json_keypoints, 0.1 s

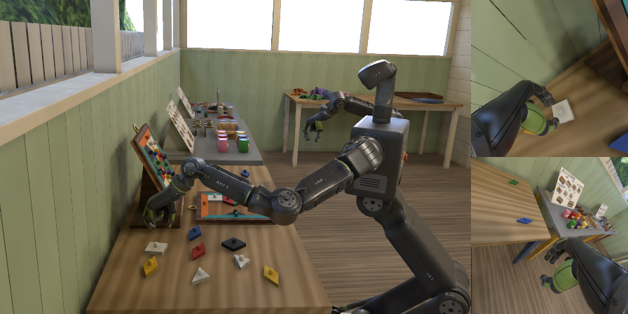R 363 -374 216, 1 1 -100, 97 -26 1, 31, tips 15 24 124, 24 70 125, 6 70 125, -10 40 66, -22 39 59. L 583 542 87, 0 -1 -100, -88 -48 0, 31, tips 15 -24 124, 24 -70 125, 7 -70 125, -10 -40 66, -22 -39 60. Base. Camera -149 1552 666, 41 -87 -27, -90 -44 3
{"right": {"points": [361.2, -376.0, 336.0, 337.9, -367.6, 215.9, 387.4, -380.9, 216.3], "thumb": [14.7, 23.7, 124.0], "index": [23.8, 69.6, 125.2], "middle": [6.0, 70.1, 125.0], "ring": [-10.1, 40.1, 66.1], "little": [-21.7, 39.0, 59.2]}, "left": {"points": [583.1, 543.4, 207.3, 561.0, 529.9, 87.4, 605.5, 554.1, 87.2], "thumb": [15.0, -23.9, 124.3], "index": [23.5, -69.5, 125.5], "middle": [6.7, -69.6, 125.2], "ring": [-10.0, -40.3, 66.4], "little": [-21.6, -39.0, 59.9]}, "base": [0.0, 0.0, 0.000]}

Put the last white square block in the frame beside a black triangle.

{"right": {"points": [352.1, -399.4, 343.0, 328.0, -390.1, 223.1, 376.4, -407.2, 223.0], "thumb": [14.8, 23.5, 124.0], "middle": [6.8, 70.1, 125.0], "ring": [-10.2, 40.1, 66.1], "little": [-21.4, 39.0, 59.3]}, "left": {"points": [589.1, 549.7, 186.7, 567.5, 537.0, 66.6, 611.8, 562.2, 66.8], "thumb": [15.1, -23.6, 124.3], "index": [23.2, -69.8, 125.4], "middle": [6.8, -69.7, 125.2], "ring": [-10.0, -40.7, 66.2], "little": [-21.1, -38.3, 59.6]}}
